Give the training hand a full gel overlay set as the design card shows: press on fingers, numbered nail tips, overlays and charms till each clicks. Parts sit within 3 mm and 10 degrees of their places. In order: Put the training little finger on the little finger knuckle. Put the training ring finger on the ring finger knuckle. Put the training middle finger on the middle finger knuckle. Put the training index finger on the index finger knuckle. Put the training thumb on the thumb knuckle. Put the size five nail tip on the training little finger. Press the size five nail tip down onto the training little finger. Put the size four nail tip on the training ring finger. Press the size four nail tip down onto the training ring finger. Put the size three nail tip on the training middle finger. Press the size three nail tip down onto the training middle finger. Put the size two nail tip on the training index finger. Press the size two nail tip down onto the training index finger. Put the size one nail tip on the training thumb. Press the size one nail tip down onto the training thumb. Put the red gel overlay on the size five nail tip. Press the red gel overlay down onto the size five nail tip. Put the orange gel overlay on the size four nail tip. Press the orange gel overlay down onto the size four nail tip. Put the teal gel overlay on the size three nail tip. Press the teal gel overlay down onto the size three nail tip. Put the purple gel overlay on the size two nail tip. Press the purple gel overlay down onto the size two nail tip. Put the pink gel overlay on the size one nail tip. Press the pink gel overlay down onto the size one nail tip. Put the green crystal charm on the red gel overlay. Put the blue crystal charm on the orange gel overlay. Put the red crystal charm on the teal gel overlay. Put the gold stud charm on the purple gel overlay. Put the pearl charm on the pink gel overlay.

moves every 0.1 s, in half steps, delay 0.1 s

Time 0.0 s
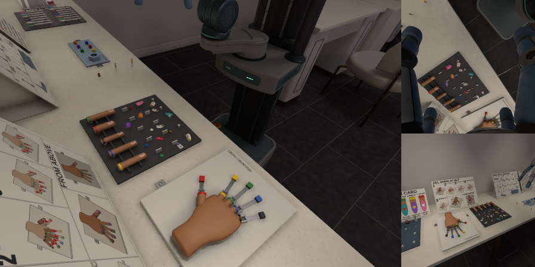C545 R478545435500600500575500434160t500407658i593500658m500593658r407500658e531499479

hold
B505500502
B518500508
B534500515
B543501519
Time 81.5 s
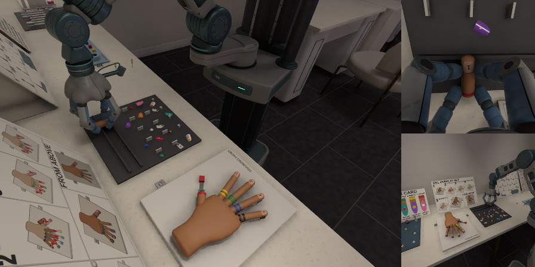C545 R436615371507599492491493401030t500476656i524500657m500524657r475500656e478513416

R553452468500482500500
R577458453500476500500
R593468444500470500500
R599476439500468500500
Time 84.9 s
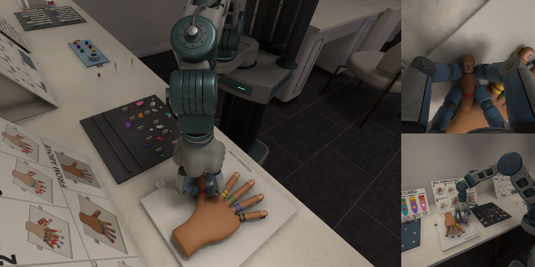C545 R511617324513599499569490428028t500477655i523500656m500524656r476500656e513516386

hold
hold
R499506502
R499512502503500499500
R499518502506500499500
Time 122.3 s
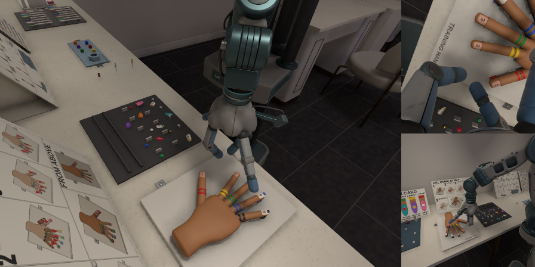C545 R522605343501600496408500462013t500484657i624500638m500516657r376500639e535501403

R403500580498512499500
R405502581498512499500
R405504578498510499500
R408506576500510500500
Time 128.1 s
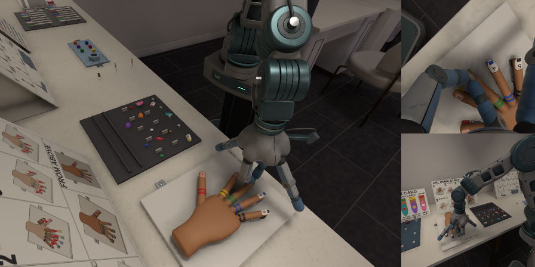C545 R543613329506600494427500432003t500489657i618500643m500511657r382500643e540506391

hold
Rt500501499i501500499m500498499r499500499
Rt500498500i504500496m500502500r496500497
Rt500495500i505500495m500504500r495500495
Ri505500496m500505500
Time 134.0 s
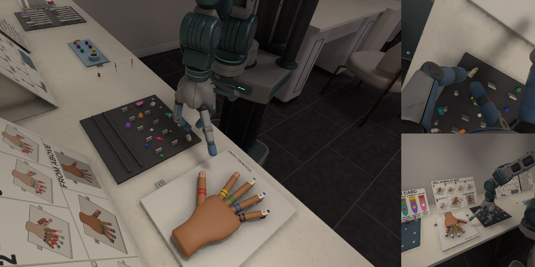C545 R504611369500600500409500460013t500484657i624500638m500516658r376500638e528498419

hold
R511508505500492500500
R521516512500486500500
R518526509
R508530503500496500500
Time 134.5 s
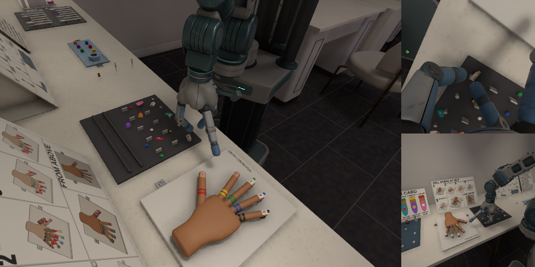C545 R507612370500600500411500455013t500484657i624500638m500516658r376500638e528498419

R502526501
R500518500
R496508499
R491504496
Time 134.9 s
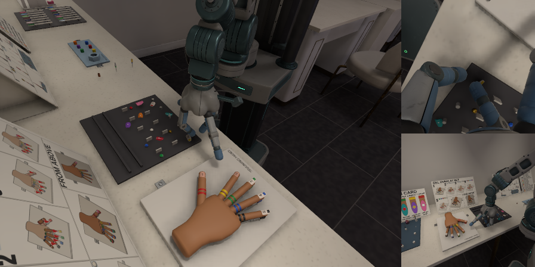C545 R508618371500600500412500453013t500484657i624500638m500516658r376500638e527499415

R489500495
R490500493
R490500493
R489500495
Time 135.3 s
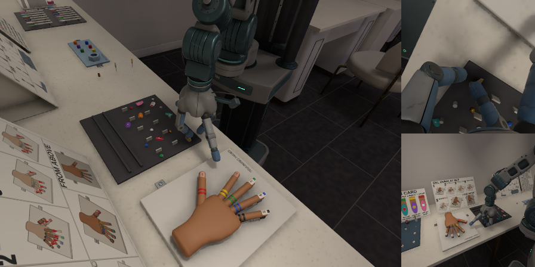C545 R506618370501600500411500453012t500484657i624500638m500516658r376500638e526499414

hold
R498498499
R502492501
R503482502
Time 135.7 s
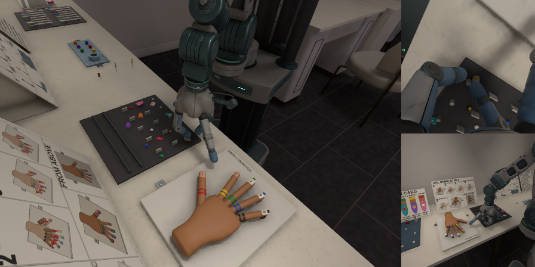C545 R504618369501600500411500453012t500484657i624500638m500516658r376500638e525499413

R503472502
R503464499
R500472500
R500486500
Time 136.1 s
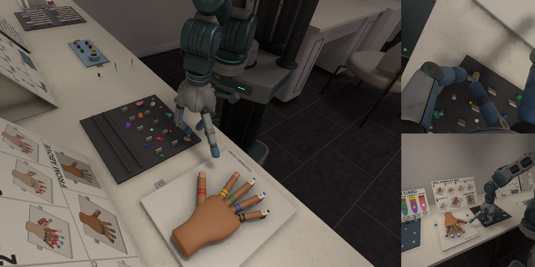C545 R505613369500600500411500453012t500484657i624500638m500516658r376500638e527498418

R500496500
hold
hold
hold
R497500501500512500500
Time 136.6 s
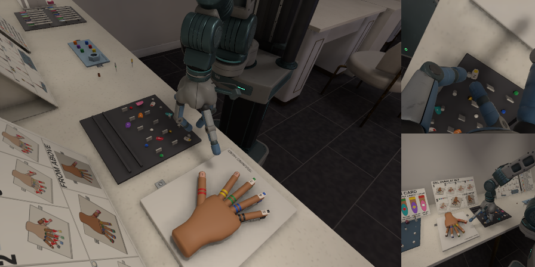C545 R505611369500600500411500453012t500484657i624500638m500516658r376500638e528498419

R496500499498528499500
R494500498496544499500
R492502497494556498500
R492504497493568500500
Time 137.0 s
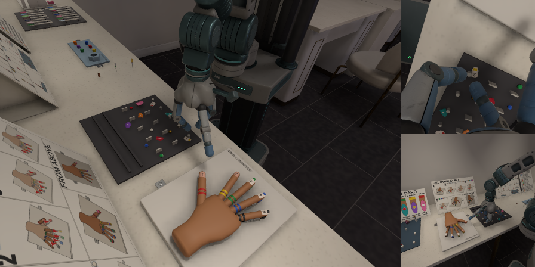C545 R504611369501600498405500470012t500484657i624500638m500516658r376500638e528498419

R491506496493578500500
R491506496492576502500
R491510496492568502500
R492518497494554501500
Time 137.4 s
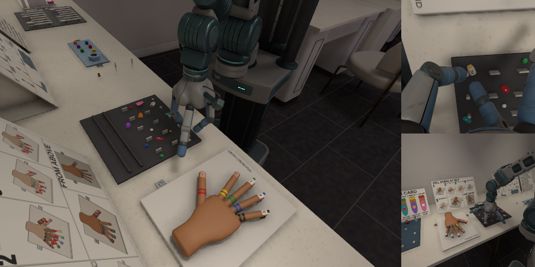C545 R502612368498600493403500522012t500484657i624500638m500516658r376500638e531498419

R497524498496540502500
R497528498499522502500
R500528500
R499522502
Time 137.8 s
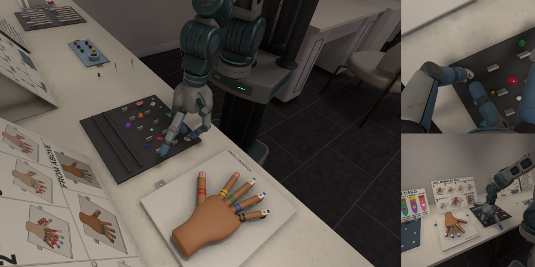C545 R501617367495599491414500551012t500484657i624500638m500516658r376500638e531499415

R499512502
R500506500
R500502500
hold
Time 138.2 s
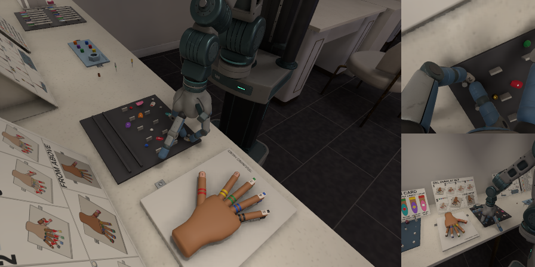C545 R501620368495600491414500551012t500484657i624500638m500516658r376500638e529499412

hold
Rt500505500m500495500
hold
Rt500505500m500495500
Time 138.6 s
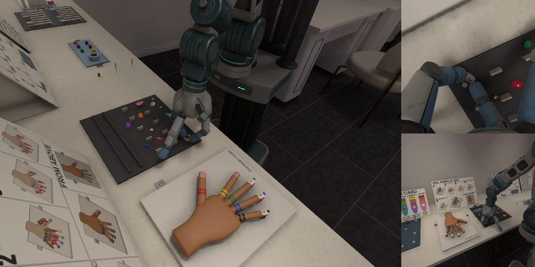C545 R501620368495600491414500551011t500485657i624500638m500515658r376500638e529499412

Rt500505500m500494500
Rt500501500m500494500
Rt500502499m500498499
Rt500503498i498500502m500496497r502500502
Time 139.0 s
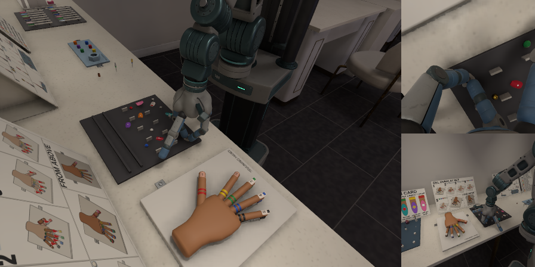C545 R501620368495599491414500551002t500489658i624500638m500510659r376500638e529499412

Ri497500503r503500503
Ri496500504r504500504
hold
R500490500
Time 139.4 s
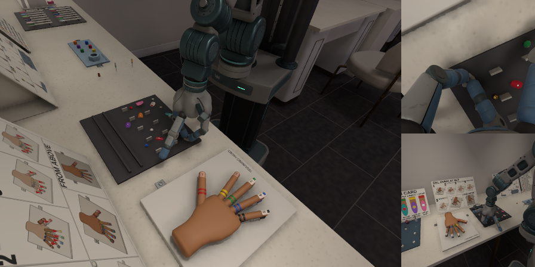C545 R501620368495599491414500551002t500489658i622500640m500510658r379500641e529499412

R501470498
R509450489500488500500i499500501r501500501
R524438475500468500500
R539442459500446500500
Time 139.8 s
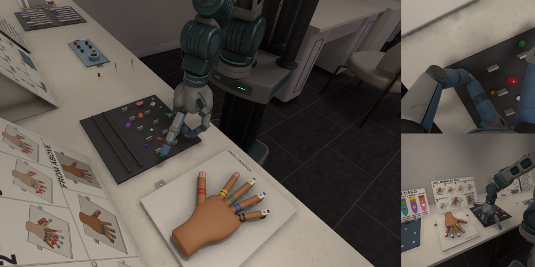C545 R502614367495599491412500548002t500489658i620500642m500510658r380500642e532499416

R553454446500428500500
R559468436500418500500
R562480433500416500500
R563490434498416499500
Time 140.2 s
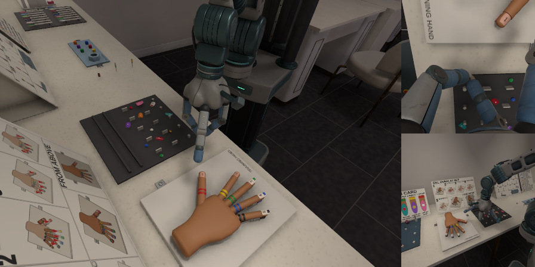C545 R512604356499599490400500502002t500489658i619500643m500510658r381500643e535498418

R561498437499418497500
R555504443501424498500
R550508447500432500500
R546514453498440499500
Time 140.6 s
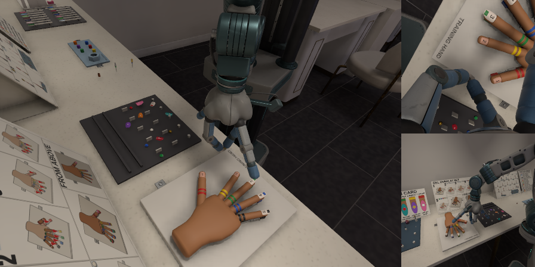C545 R524603343506600492416500446002t500489658i619500643m500510658r381500643e534500408

R538520461498450499500
R526528472498464499500
R516536484498478499500
R507536493498490499500
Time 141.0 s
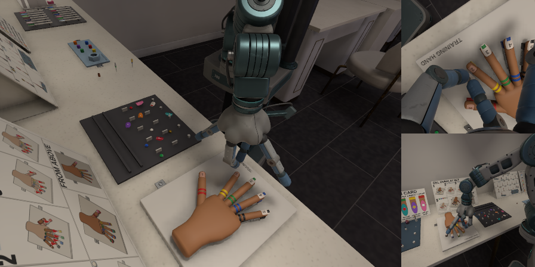C545 R533607335508599495441501419002t500489658i619500643m500510658r381500643e534503399

R501528498
R500516500
hold
hold
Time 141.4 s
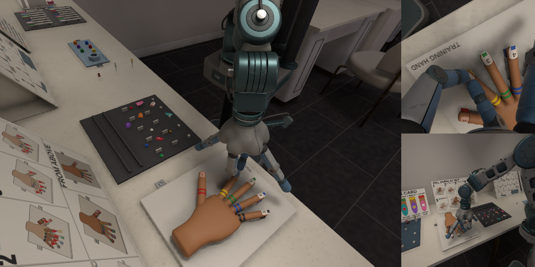C545 R534613334509599495445500416002t500489658i619500643m500510658r381500643e534505395

Rm500496498
Rt500501499i501500499m500498499r499500499
Rt500498499i503500497m500502499r497500497
Rt500496500i505500496m500505500r495500495
Rt500495500m500506500
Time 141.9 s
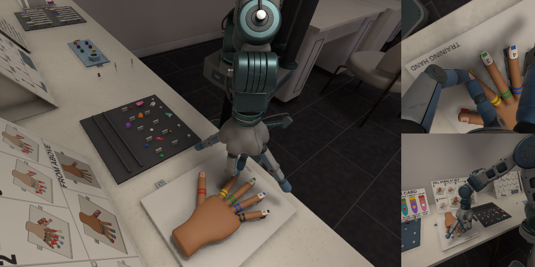C545 R534613334509599494445500417004t500488657i621500641m500511657r380500641e534505395

Rt500497500
Rm500506501
R498496499i501500499m500505501
R502492501501500503500
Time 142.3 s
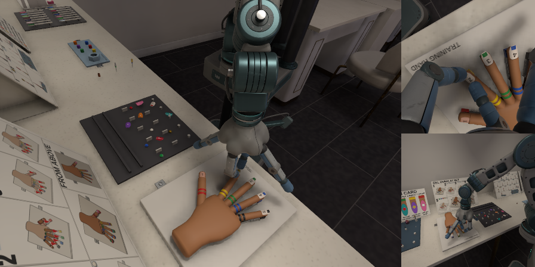C545 R534613334509599494445500417012t500484657i623500639m500515657r376500638e534505395

R509494508505500511500m500501500
R516498516511500517500m500498500
R514502512510500514500
R505504503
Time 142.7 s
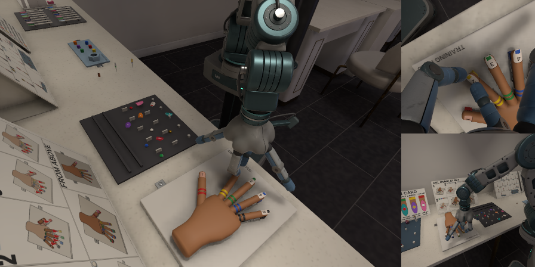C545 R536612336502600499445500416014t500484657i624500638m500517657r376500638e537504395

R499510502
R500514500
R501518503
R501522503
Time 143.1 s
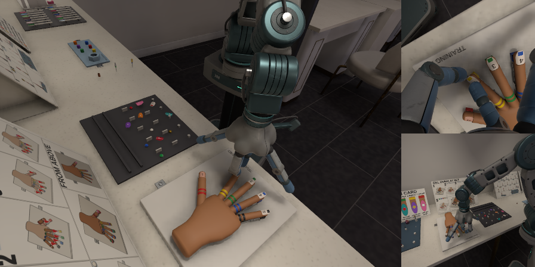C545 R535613336500600499445499417011t500484657i624500638m500514656r376500638e538505394

R502520504m500502502
hold
Rm500504504
Rm500505504
Rm500506505
R503504509t500501499m500503502
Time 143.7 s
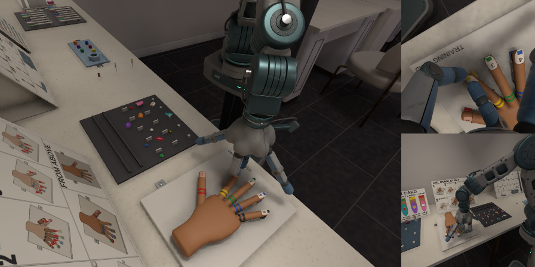C545 R535614335499600498445498417009t500484657i624500638m500512655r376500638e538505394

R498480513504498498500t500506497i498500502m500496498r502500502
R482466527504496498500t500511494i495500505m500486492r505500505
R457462543501492498500t500512494i493500506m500482489r507500506
R435474565499488497500i493500506m500487492r507500506
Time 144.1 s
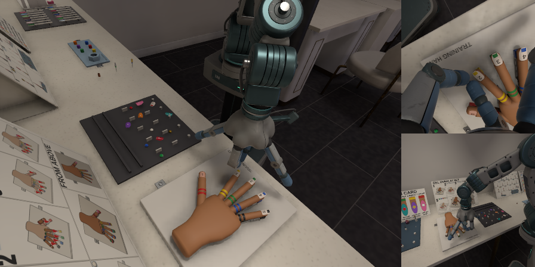C545 R533609339500600500447500415000t500492653i621500641m500507653r379500641e538503398

R422484580498486496500t500493504i504500496m500507504r496500496
R414488589498484496500t500494503i502500498m500506503r498500498
R411490590501484496500i501500499m500505503r499500499
R413494591501484496500i503500497r497500497
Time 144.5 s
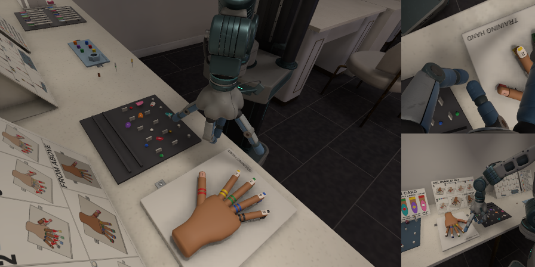C545 R516606356503600498456499410005t500487656i621500641m500511655r380500641e530499413

R412498593501484496500t500505498i499500501m500494497r501500501
R411500594499484497500t500510495i493500505m500487493r507500505
R410502591499484497500t500510495i493500505m500486492r507500505
R411504590501484498500t500506497i493500505m500491495r507500505
